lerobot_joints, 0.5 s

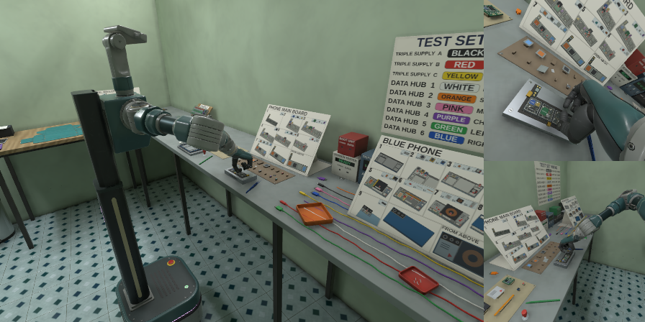R joints 94 78 -120 131 -150 55 -99, 445 -249 32, 4 2 -100, 100 -7 4, 0, tips 17 35 106, 18 58 108, 6 43 74, -10 40 65, -21 39 59. Torso joints 693. Base. Camera -192 -1189 565, 51 76 -39, 82 -58 -5
{"j1.pos": 93.7, "j2.pos": 78.0, "j3.pos": -120.3, "j4.pos": 131.1, "j5.pos": -149.5, "j6.pos": 54.6, "j7.pos": -99.4, "grip.pos": 0, "thumb_x.pos": 17.3, "thumb_y.pos": 35.4, "thumb_z.pos": 105.7, "index_x.pos": 18.4, "index_y.pos": 57.9, "index_z.pos": 107.6, "middle_x.pos": 6.2, "middle_y.pos": 43.0, "middle_z.pos": 73.5, "ring_x.pos": -9.5, "ring_y.pos": 40.0, "ring_z.pos": 65.5, "little_x.pos": -21.2, "little_y.pos": 39.2, "little_z.pos": 59.3, "t1.pos": 693.3, "forward.pos": 0.0, "left.pos": 0.0, "turn_left.pos": 0.0}

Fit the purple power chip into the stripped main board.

{"j1.pos": 95.4, "j2.pos": 77.0, "j3.pos": -119.3, "j4.pos": 110.1, "j5.pos": -133.0, "j6.pos": 37.5, "j7.pos": -121.2, "grip.pos": 0, "thumb_x.pos": 17.3, "thumb_y.pos": 36.4, "thumb_z.pos": 105.7, "index_x.pos": 18.4, "index_y.pos": 57.7, "index_z.pos": 107.1, "middle_x.pos": 6.6, "middle_y.pos": 44.0, "middle_z.pos": 74.6, "ring_x.pos": -9.5, "ring_y.pos": 40.1, "ring_z.pos": 66.6, "little_x.pos": -21.2, "little_y.pos": 39.2, "little_z.pos": 60.4, "t1.pos": 693.3, "forward.pos": 0.0, "left.pos": -0.1, "turn_left.pos": 0.0}
